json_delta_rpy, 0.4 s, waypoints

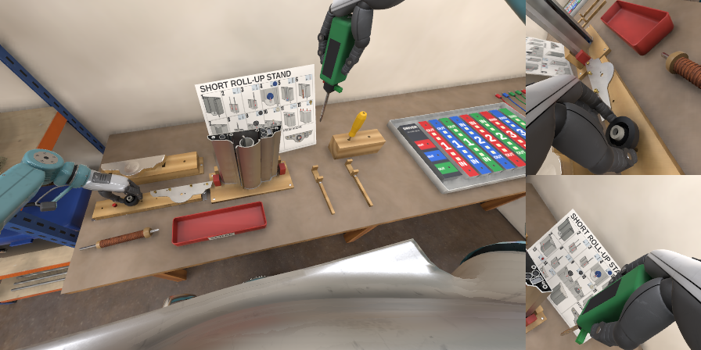R 471 -253 427, 0 0 -100, 95 31 0, 36, tips 15 20 124, 24 71 125, 7 71 125. L 500 339 45, 0 0 -100, 0 100 0, 24, tips 15 -19 124, 15 -72 126, 6 -44 73. Base. Camera 119 -17 624, 53 -13 -84, -24 -97 0

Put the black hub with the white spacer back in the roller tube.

{"right": {"position": {"x": -0.4, "y": 0.1, "z": 0.9}, "grip": 0.22, "thumb": {"thumb_x": 2.5, "thumb_y": 31.1, "thumb_z": -9.1}, "index": {"index_x": -2.1, "index_y": -16.8, "index_z": -4.9}, "middle": {"middle_x": -1.2, "middle_y": -16.0, "middle_z": -6.3}}, "left": {"position": {"x": 0.0, "y": -0.1, "z": 7.3}, "grip": 0.09, "thumb": {"thumb_x": 2.0, "thumb_y": -22.0, "thumb_z": -5.0}, "index": {"index_x": 3.0, "index_y": 21.0, "index_z": -6.0}, "middle": {"middle_x": 0.0, "middle_y": 0.0, "middle_z": -4.0}}, "base": {"forward": 0.1, "left": 0.0, "turn_left": 0.0}}
